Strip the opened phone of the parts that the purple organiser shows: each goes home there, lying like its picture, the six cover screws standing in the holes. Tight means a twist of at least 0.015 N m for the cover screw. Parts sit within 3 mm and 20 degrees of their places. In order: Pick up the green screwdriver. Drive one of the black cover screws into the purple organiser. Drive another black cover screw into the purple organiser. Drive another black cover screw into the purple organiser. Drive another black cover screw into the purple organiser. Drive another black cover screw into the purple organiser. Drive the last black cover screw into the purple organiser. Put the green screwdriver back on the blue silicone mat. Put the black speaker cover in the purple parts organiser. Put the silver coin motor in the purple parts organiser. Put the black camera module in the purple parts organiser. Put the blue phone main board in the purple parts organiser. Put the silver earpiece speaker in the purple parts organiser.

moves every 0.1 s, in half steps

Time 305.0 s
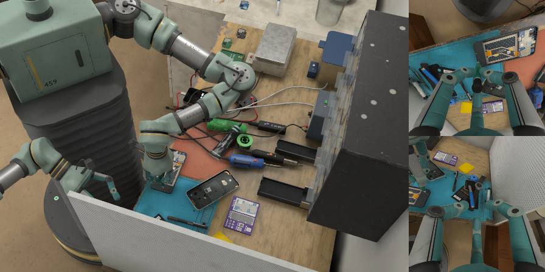C555 R438782389578550463450515415036t500474646i523513647m478512646e354729357 L471794418500600500504500600006t500514646i509496647m492497646e526731462

L503504502499352502500
L505504503500354500500
L504504505500360500500e504486501
L504498505500400500500
L501492506500446500500
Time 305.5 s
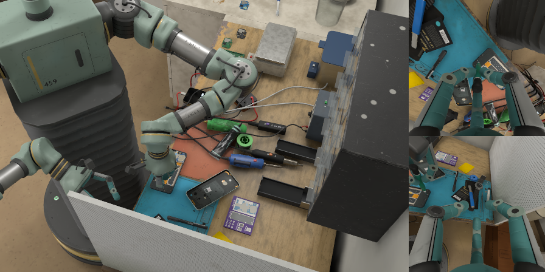C555 R438782389578550463450515415036t500474646i523513647m478512646e354729357 L472794417500600500416500554006t500514646i509496647m492497646e526727461

L499492504500482500500
Lt500469479i472522474m526522475
Lt500474484i478519482m519519483
Li479519482m519518483
hold
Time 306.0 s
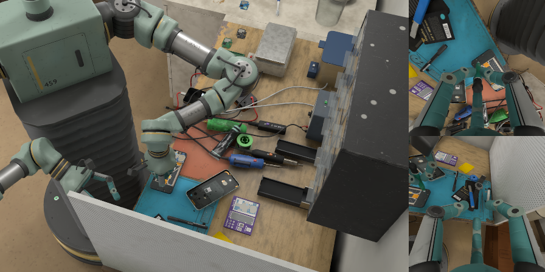C555 R438782389578550463450515415036t500474646i523513647m478512646e354729357 L473793418500600500409500541007t500514646i510496647m492497646e527726461

L499496502500508500500t500472483
L497496501500548500500
L496494499500594500500
L496494499500628500500e494524501
L494494501500642500500t500469479i475520478m523520479
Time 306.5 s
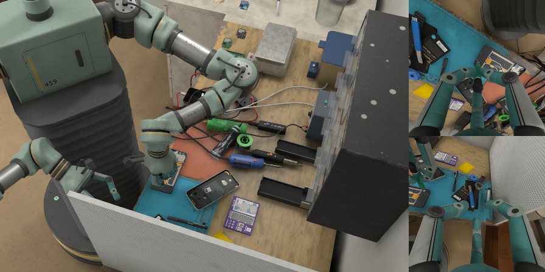C555 R438782389578550463450515415036t500474646i523513647m478512646e354729357 L472793418500600500442500581007t500514646i510496647m492497646e526727461

L493496503500644500500t500467476i472522474m526521475
L493498503500646500500t500466475i469523470m529522471
L494498501500646500500t500467476e493528503
L493498503500646500500
L495498504500646500500t500467477
